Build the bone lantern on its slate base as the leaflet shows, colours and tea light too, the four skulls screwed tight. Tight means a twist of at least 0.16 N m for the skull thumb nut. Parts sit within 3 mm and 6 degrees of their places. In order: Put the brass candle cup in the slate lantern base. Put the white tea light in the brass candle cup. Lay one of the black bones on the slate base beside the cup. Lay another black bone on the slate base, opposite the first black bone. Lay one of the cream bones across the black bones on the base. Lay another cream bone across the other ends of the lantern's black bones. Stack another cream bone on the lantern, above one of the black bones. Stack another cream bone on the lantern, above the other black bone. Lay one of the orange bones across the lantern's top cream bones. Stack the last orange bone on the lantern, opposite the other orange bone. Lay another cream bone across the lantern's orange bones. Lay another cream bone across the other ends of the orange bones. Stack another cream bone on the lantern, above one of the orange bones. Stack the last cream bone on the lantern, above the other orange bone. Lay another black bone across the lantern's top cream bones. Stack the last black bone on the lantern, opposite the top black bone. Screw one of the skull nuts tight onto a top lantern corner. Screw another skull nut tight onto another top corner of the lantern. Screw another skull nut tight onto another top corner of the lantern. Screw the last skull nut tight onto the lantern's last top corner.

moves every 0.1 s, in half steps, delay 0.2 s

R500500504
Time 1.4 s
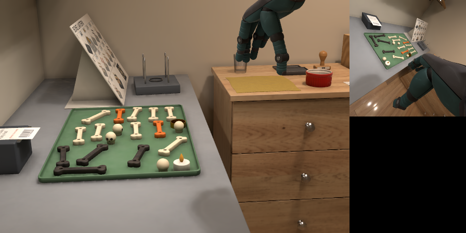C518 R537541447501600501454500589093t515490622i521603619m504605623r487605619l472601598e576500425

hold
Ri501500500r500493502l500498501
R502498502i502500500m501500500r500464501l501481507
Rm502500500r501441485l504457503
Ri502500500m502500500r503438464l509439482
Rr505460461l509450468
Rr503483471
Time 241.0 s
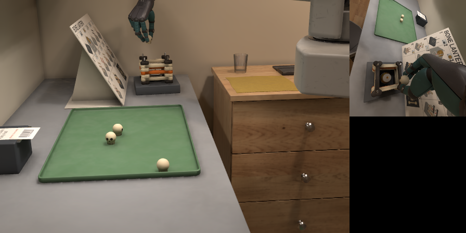C518 R471562661511598519450522416021t514526622i523562623m506562623r492529565l483531558e492506657

hold
R488512508500512500500
R476524518500522500500
R474528520500524500500
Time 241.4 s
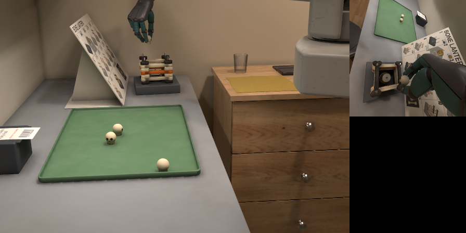C518 R470563662512598519447522418021t514526622i523562623m506562623r492529565l483531558e492507658

R478522518500520500500t501509498i500495499
R486512510500512500500t501510497m500497499l501500500
R494504504t501509498r499500498
Rt501508498i499496499m500498499
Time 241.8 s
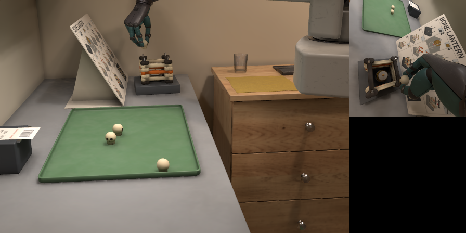C518 R466567665515598517436522426021t514526622i524562623m506562623r492529565l483531558e490511661

Rl501500501
Rt501507498i499495499r500500499
R500508500l501500502
R498518500502500500500
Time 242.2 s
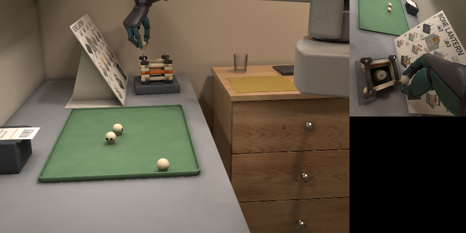C518 R466567665515598517436522426021t514526622i524563623m506562623r492529565l483531557e490511660

R498518500
R498512500
R500510500
R500510500
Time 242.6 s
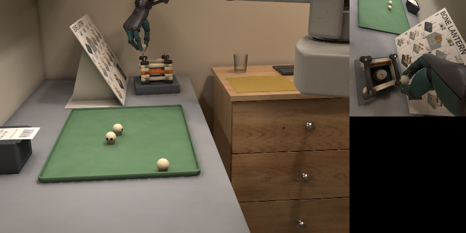C518 R466571665515597518436523426021t514526622i524562623m506562622r492529565l483531558e489514660

R500510500
R498510502
R500508502
R500504500t502508498
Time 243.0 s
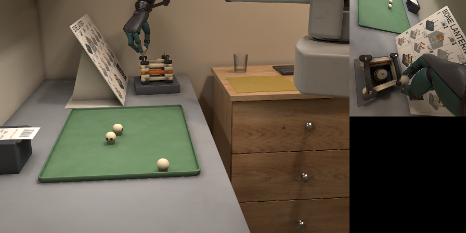C518 R466573665514597518436523426021t514526622i524562623m506562622r492529565l483531558e489516660

hold
Rt503508498i498494499
R500500500500508500500i499495499
R498500504500546500500i499494499
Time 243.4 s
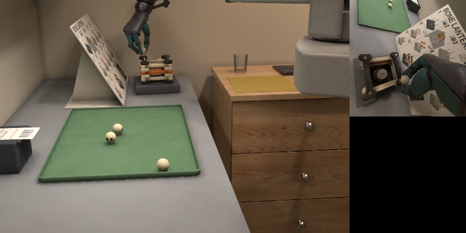C518 R466573665514597518436523426021t514526622i524563623m506562622r492529565l483531558e489516660

R496500506498590500500i499495499
R498500506498612500500
R500500508500618500500t502509498i499494499l501500500
R500500508500618500500t502510497i499493498m500496499
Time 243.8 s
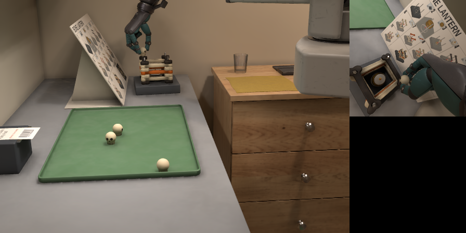C518 R466573666523597504405523479021t514527622i524563623m506562622r492529565l483531558e495516655

R502500506500618502500r500500498
R502500506502618502500
R504500504502616500500l500500499
R504500504500614500500
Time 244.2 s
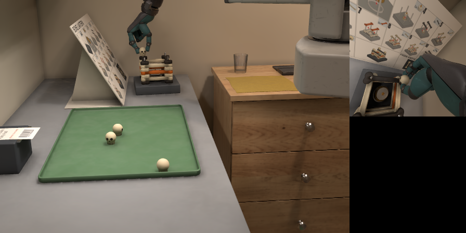C518 R466573667519597488417523550020t514527621i524563623m506562623r492529565l483531558e498516643

R506500504500618500500
R506500502500618498500
R506500500500616498500
R506500498500616498500
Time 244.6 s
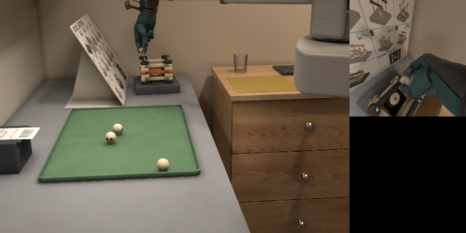C518 R467573667503597477483523596020t515526621i524563623m506562623r492529564l483531557e491516635

R506500498500616498500
R504500496500618498500
R504500496498616498500
R502500494498618498500
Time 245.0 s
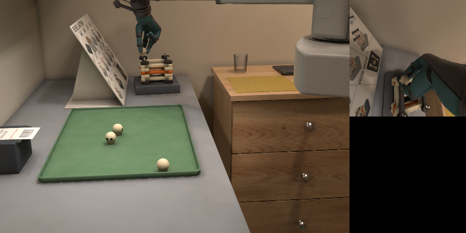C518 R468573667485597483560523576020t514526621i524562622m506561623r492529564l483531557e480516635

R500500494498608498500
R500500496498570498500t504511497r499500499l501500500
R500500500498526498500
hold
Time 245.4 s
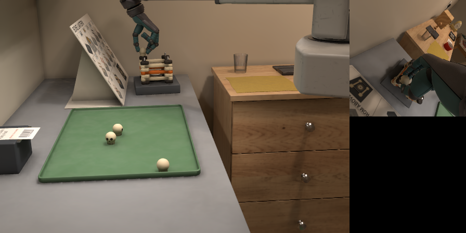C518 R468573666477597497596523518020t514526621i524562622m506562623r492529564l483531556e472516642

hold
Rt503509498i499495499m500498499r500500499
Rt501503500i500498500m500499500
Rt500499500i500501500m500501500r500500501l500500501
Rr499500500l500500501
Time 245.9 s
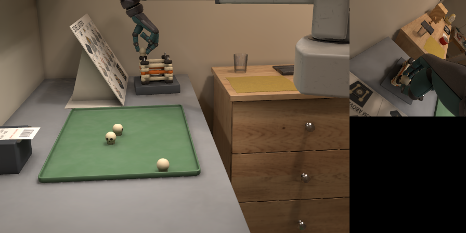C518 R468573666478597497596523516021t514526622i524562623m506562622r492529564l483530556e471516643

Rt500499500i500502500m500501500r499500500l501500500
R498500500500498500500m500501500r500500499l500500499
Rt501497500i500503500m500504500
R498500500500492500500i500504500m500504500
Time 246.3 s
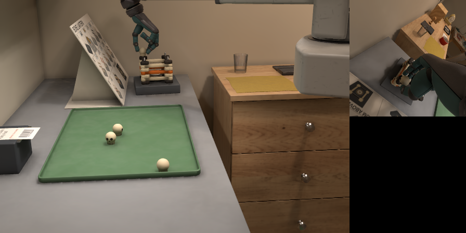C518 R468573666478597496596523516025t514524622i524564623m506563623r492529564l482530556e471516643

R496500502500454500500i500505500m500504500r500500502l500500502
R494498504500412500500t500501500i500504500m500506500r500499505l500500505
R494498502500390500500t500502500i500503500r499501509l500501510
R496500502502384500500i500502500l501501506
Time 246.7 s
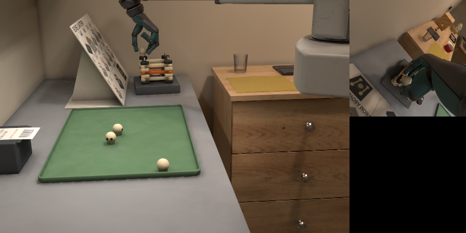C518 R467573666480597489586523546032t514521622i524569623m506568623r492528566l482530558e474516639

R496500502502384502500i500502500r500501505l500502508
R496500502502384502500r500501503l500501506
R496498502502382502500r500501503
R496498502502384502500r500501503l500501504
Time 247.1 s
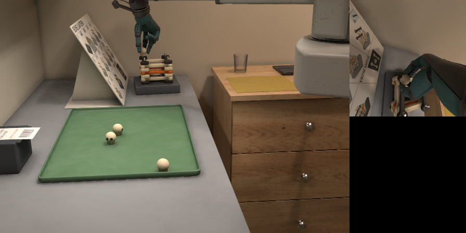C518 R467573666495597477522523595033t515523622i524571623m506572623r492529574l482532567e485516633

R496498500502384502500r500501502
R496500498502384502500r500501502
R496500498502384502500
R496500498500384502500
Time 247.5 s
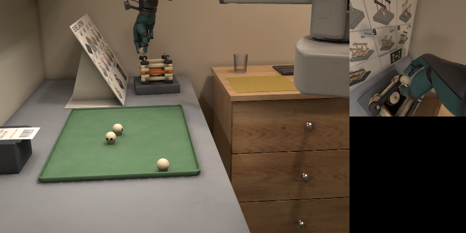C518 R466573666516597483435523572033t515523622i524572623m506572623r492531578l482532570e495516637

R498500498500384502500
R498498498500384502500
R498498496500382502500
R500500498498382500500
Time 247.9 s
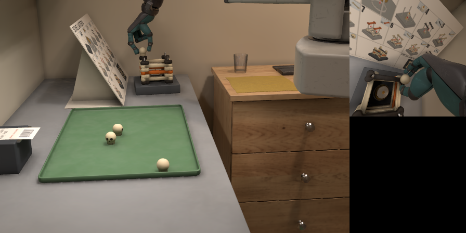C518 R466573666523597501403523499033t515523622i524572623m506572623r492531578l482533570e498516648

R500500498498382500500
R500500498498392500500t500502500m500499500
R500500498498432500500t500505500i500497500m500495500
hold
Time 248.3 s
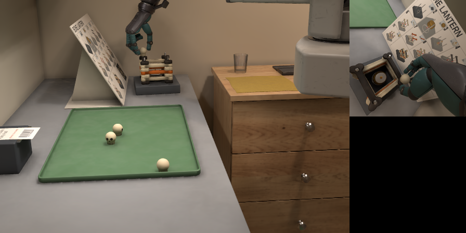C518 R466573666516597516428523434033t515523622i524572623m506572623r492531578l482533570e491516659

Rt500504500i500497500m500495500
Rt500504500i500497500m500495500
Rt500504500i500497500m500498500
Rt500499500i500497500m500501500
hold
Rt501506499i499499500m500495499r500500499l501500500
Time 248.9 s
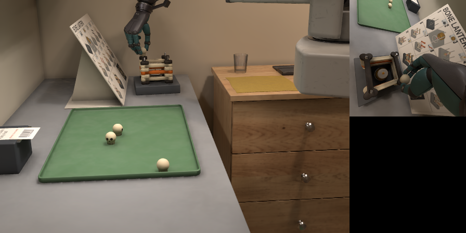C518 R466573666515597517436523427024t515528622i524567623m506567623r492531578l482533570e490516661

Rt501512497i499496499m500492498r500499496l501499497
R500500500500508500500t501509497i499497499m500494498l502499496
R498500500500546500500t501509497i499496499m500494498r500499496
R498500502500588500500t501510497i499496499r500499496l502500496
R498498504500610500500t501511497i499495499m499493498r500499496l501499496
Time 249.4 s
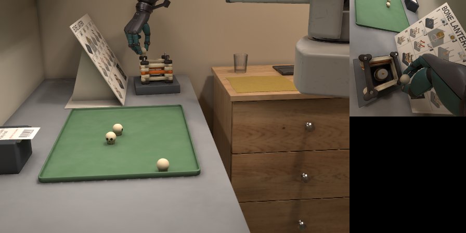C518 R466573666517597515426523436021t515530622i524567623m507565623r492530575l483531567e492516659

R498498504500614500500t502513496r500499496
R500500504500616502500t502514496i499493499m499491497r500499496l501499496
R500500504500618502500t502514495r500499496l501500496
R500500504500618500500r500499496
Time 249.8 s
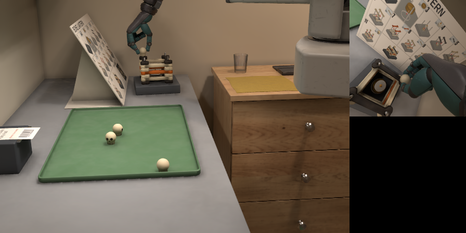C518 R466573666523597497403523510020t515530622i523566623m506565623r492529571l483530562e498516649

R502500504500616500500r500499496l500500497
R502500502502618500500r500499496
R502500502502618500500
R502500500500616498500
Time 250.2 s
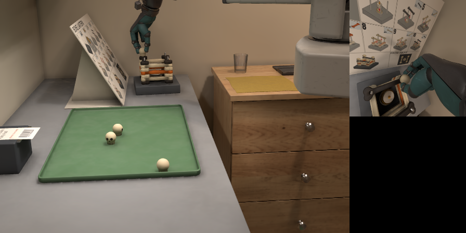C518 R467573666513597481445523580020t515530622i523566623m506565623r492528567l483530558e496516638

R502500500500614498500
R504500500500616498500t501515495r500501498l500501500
R504500500500616498500
R502500498500618498500
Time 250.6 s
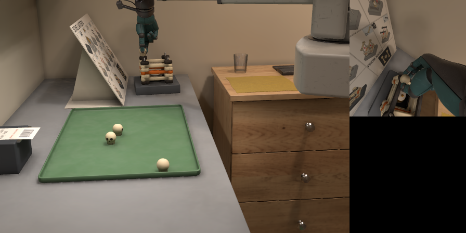C518 R467573666494597478523523594020t515530622i523566623m506564623r492528566l483530557e485516633

R502500498498618498500r499501498l501500500
R502500498498618498500
R500500498498608498500
R500500498498568498500
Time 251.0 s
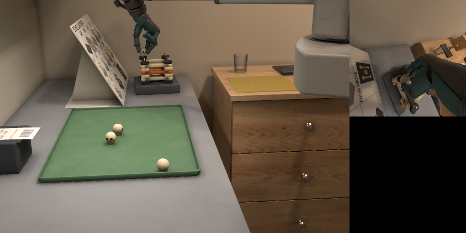C518 R467573666479597490587523544020t514530622i523566623m506564623r492529564l483531557e474516639

R500500500498526498500
hold
hold
Rt502511497i500496499m500494498r500500499
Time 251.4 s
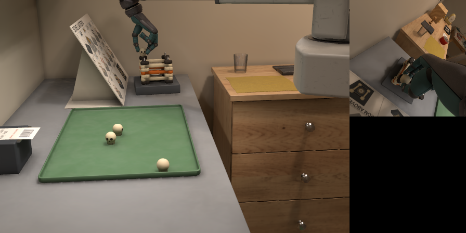C518 R467573666478597497596522516020t513530622i523566623m506564623r492529564l483531556e471516643

Rt501504499i500499500m500498499l500500501
R500500500500498500500t500499500i500501500m500501500r499500500l499500500
R500500500500490500500r499500500l501500500
R500500502500452500500i500501500m500501500r500501500l501500500
R498500504500412500500t500499500i500501500m500501500r501500500l501500500
R498500504500392500500t500497500i500503500m500503500
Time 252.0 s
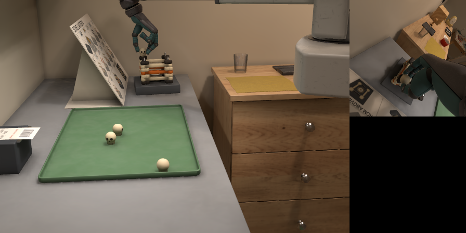C518 R467573666479597493593523530023t513528622i524567623m506566623r492529564l483531556e472516641

R496500504502384500500t500495500i500505500m500506500r500500503l500500502
R496500502502384502500t501496500i500503500m500505500r499499506l500500508
R496500500502384502500i500502500r499501509l500499508
R496498500502384502500t501500500m501501500l500501507
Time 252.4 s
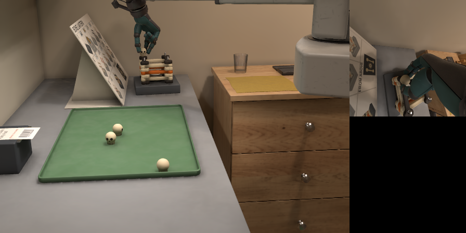C518 R467573666491597479541523588032t514524622i524571623m506571623r492529567l483531559e482516634

R496498502502382502500r500502505l500501503
R496498500502384502500r500502504l500501502
R496500500502386502500r500501503l500501502
R496500498502386502500r500501503l500501506
